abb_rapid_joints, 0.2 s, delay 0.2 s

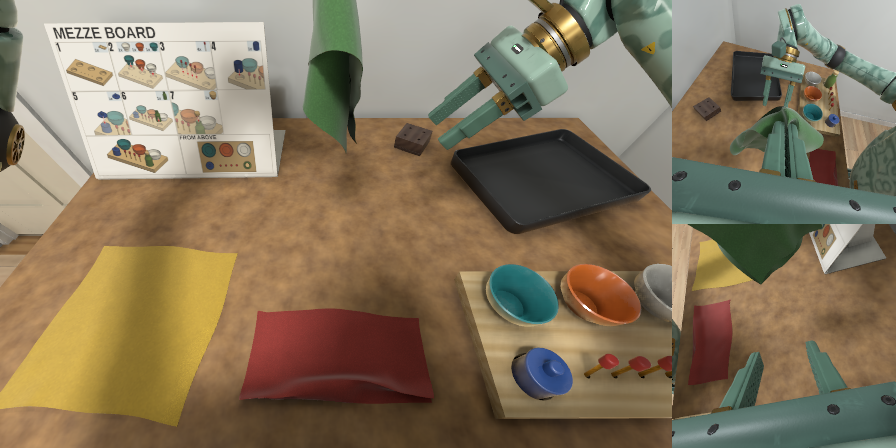R joints 87 44 -49 95 143 -108 -5, 542 -151 225, -1 66 -75, 100 2 0, 50. L joints 103 21 -36 82 143 -113 17, 530 32 415, 0 -82 -57, -100 0 1, 2. Torso joints 214. Base. Head 0 52. Camera 198 0 440, 62 0 -78, 0 -100 0
T_ROB_R: MoveAbsJ [87.4,43.8,-48.7,94.8,143.0,-108.4,-4.5], vmax, fine, tool0;
T_ROB_R: g_MoveTo 49.9;
T_ROB_L: MoveAbsJ [102.8,20.6,-36.1,82.5,143.1,-112.8,17.3], vmax, fine, tool0;
T_ROB_L: g_MoveTo 2.2;
Set_torso [214.2];
Set_base [0.0,0.0,0.0];
Set_head [0.1,51.6];

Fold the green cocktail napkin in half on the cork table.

T_ROB_L: g_MoveTo 4.0;
Set_base [-0.1,0.0,0.0];
